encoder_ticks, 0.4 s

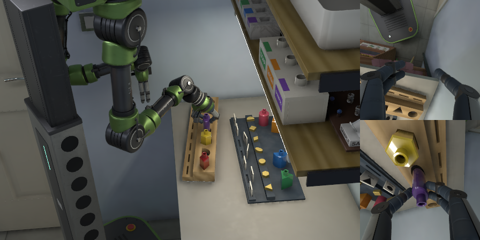R joints -24 -13 109 -35 -67 -89, 464 -95 915, 31 27 -91, -61 79 2, 24, tips 0 -20 145, 12 19 146, -12 22 146. L joints -23 -21 122 -41 -99 -96, 335 191 939, 0 1 -100, 38 93 0, 60, tips 0 39 145, 12 -38 146, -12 -38 146. Torso joints 756. Base. Camera -474 -1446 2108, 42 69 -59, 84 -55 -5
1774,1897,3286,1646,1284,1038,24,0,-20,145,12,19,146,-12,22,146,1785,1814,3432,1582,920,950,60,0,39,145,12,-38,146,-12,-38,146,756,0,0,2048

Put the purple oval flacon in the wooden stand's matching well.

1774,1899,3278,1638,1282,1044,9,0,-6,140,12,8,143,-12,10,143,1785,1814,3432,1582,920,950,60,0,40,145,12,-38,146,-12,-38,146,756,0,0,2048
